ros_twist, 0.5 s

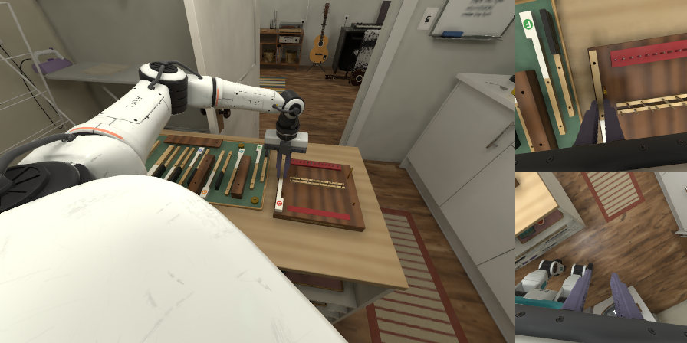R 310 -290 1075, 0 0 -100, -1 -100 0, 40. L 514 366 865, 0 0 -100, 61 -79 0, 11. Base. Head 48 44. Camera 125 61 1349, 48 53 -70, 75 -67 0

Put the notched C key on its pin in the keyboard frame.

right_twist: {linear: {x: 0.000, y: 0.000, z: 0.000}, angular: {x: 0.00, y: 0.00, z: 0.00}}
right_gripper: {position: 0.040}
left_twist: {linear: {x: -0.001, y: 0.000, z: -0.003}, angular: {x: 0.01, y: -0.01, z: 0.00}}
left_gripper: {position: 0.026}
cmd_vel: {linear: {x: 0.000, y: 0.000}, angular: {z: 0.000}}
head: {pan: 0.00, tilt: 0.00}
